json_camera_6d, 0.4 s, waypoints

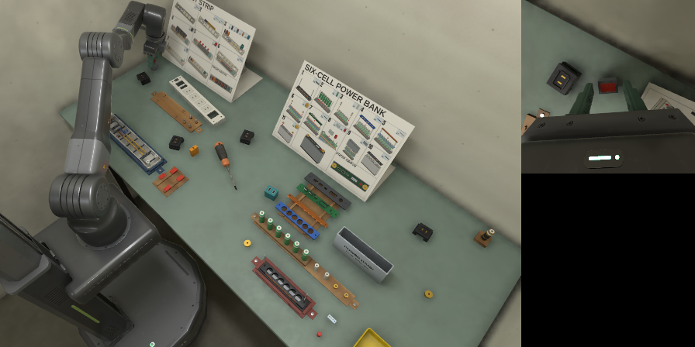R -449 -475 1594, -27 47 84, 23 -82 53, 48. Base. Camera 1944, 1 -54 -84
{"arm": {"position": [-0.449, -0.475, 1.594], "rotation": [-0.935, -0.334, -0.117, 0.225, -0.817, 0.531], "gripper": 0.048}, "base": [0.000, 0.000, 0.000]}

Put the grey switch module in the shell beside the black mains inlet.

{"arm": {"position": [-0.449, -0.469, 1.601], "rotation": [-0.935, -0.334, -0.117, 0.226, -0.817, 0.530], "gripper": 0.048}, "base": [0.000, 0.000, 0.000]}
